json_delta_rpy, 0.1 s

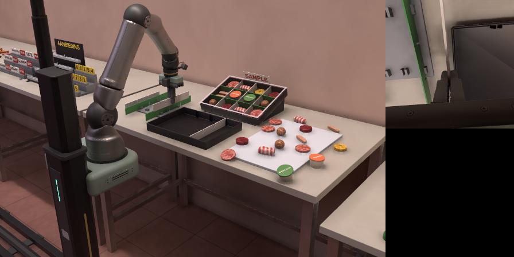R 495 100 88, -1 0 -100, 6 -100 0, 2. Base. Camera -832 -1302 762, 66 64 -39, 68 -73 -3

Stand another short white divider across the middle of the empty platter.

{"arm": {"position": {"x": -5.6, "y": -25.1, "z": -0.4}, "grip": 0.00}}
